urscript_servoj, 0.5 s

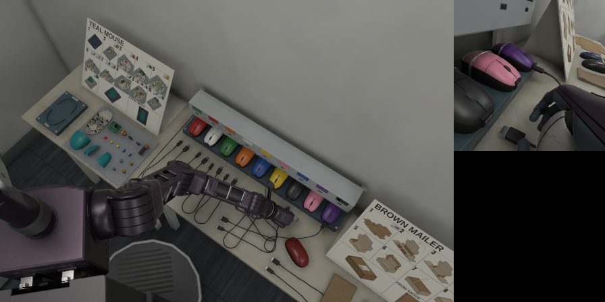R joints 36 12 120 79 -24 -31 16, 147 -608 22, 30 -27 -91, -67 -75 0, 15, tips 14 20 91, 14 58 91, 6 37 63, -8 34 55, -18 33 50. Torso joints 798. Base. Camera -182 -317 1293, 43 -8 -90, -15 -99 2
servoj([0.6298, 0.2097, 2.0993, 1.3779, -0.4127, -0.5332, 0.2709])
rq_move(208)
set_thumb([0.014, 0.020, 0.091])
set_index([0.014, 0.058, 0.091])
set_middle([0.006, 0.037, 0.063])
set_ring([-0.008, 0.034, 0.055])
set_little([-0.018, 0.033, 0.050])
set_torso([0.798])
set_base([0.000, 0.000, 0.0000])

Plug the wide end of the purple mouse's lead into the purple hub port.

servoj([0.6138, 0.2314, 2.1183, 1.2930, -0.4302, -0.4734, 0.2909])
set_index([0.015, 0.058, 0.092])
set_little([-0.017, 0.033, 0.049])
set_base([0.000, 0.000, 0.0001])
